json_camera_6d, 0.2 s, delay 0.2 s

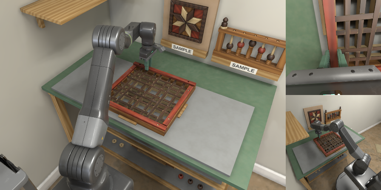R 30 -161 1285, 1 72 69, -52 60 -61, 21. Base. Camera 1661, -1 -72 -69
{"arm": {"position": [0.030, -0.161, 1.285], "rotation": [0.854, 0.352, -0.383, -0.520, 0.595, -0.613], "gripper": 0.021}, "base": [0.000, 0.000, 0.000]}

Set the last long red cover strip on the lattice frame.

{"arm": {"position": [0.030, -0.154, 1.292], "rotation": [0.854, 0.360, -0.375, -0.520, 0.593, -0.615], "gripper": 0.000}, "base": [0.000, 0.000, 0.000]}
